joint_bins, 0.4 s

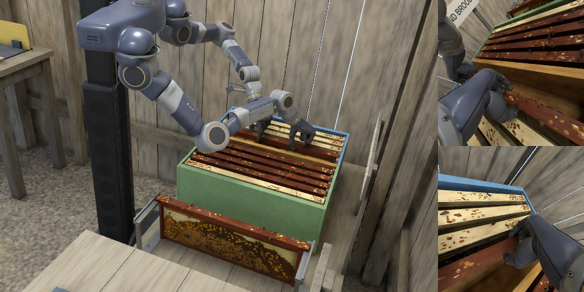R joints -3 52 -49 60 25 -63 19, 610 62 171, 0 -1 -100, 89 45 0, 24, tips 10 19 124, 18 73 125, 6 45 63, -10 43 56, -22 42 51. L joints 55 75 -110 105 71 -36 1, 437 103 171, -1 -4 -100, -59 81 -3, 25, tips 10 -19 123, 16 -75 125, 6 -45 63, -10 -43 56, -22 -42 51. Torso joints 553. Base. Camera 477 -1337 983, -11 85 -52, 99 16 6

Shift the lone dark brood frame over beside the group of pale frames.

128 136 130 134 134 117 123 52 131 133 128 126 125 128 128 127 137 128 126 136 128 126 135 130 143 136 135 146 124 121 57 131 125 129 128 133 128 128 129 137 128 130 136 128 130 134 128 128 128 128
